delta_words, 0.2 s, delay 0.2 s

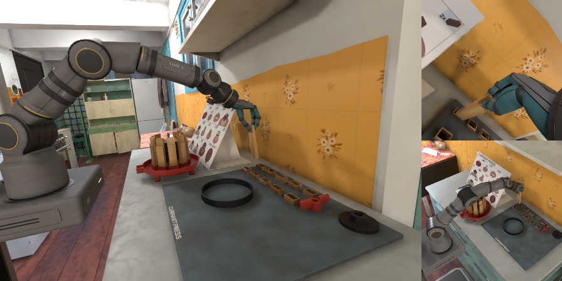R 133 110 705, 22 97 7, 93 -23 28, 3, tips 13 32 104, 18 47 105, 4 47 105. Base. Camera 282, -2 20 98, 100 8 0

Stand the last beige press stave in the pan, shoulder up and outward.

R left 45 up 91 near 19 tipaway 2 cw 15 close 3t500511496i499493498m500494498 B500500500
